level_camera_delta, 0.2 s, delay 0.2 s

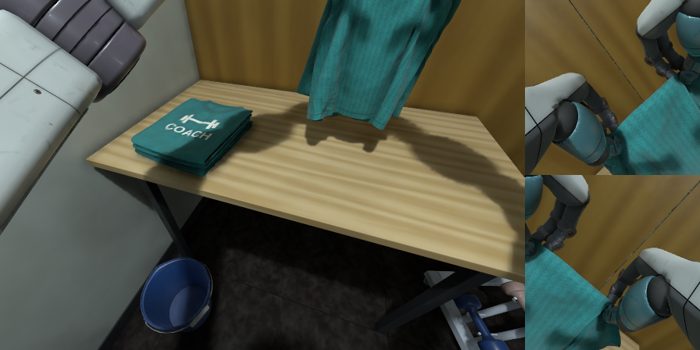R 345 -1 557, 11 97 23, 18 -24 95, 0, tips 24 54 153, 30 78 153, 6 65 156. L 196 -5 616, 11 97 23, -57 25 -79, 0, tips 22 -46 152, 30 -69 154, 6 -63 154. Base. Head -3 44. Camera 430, 0 70 72, 100 0 0

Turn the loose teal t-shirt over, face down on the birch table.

R497496501501500500500t499517493i500495499m501489495 L497496502501500499500t501484494i499509497m501506496 B500500500
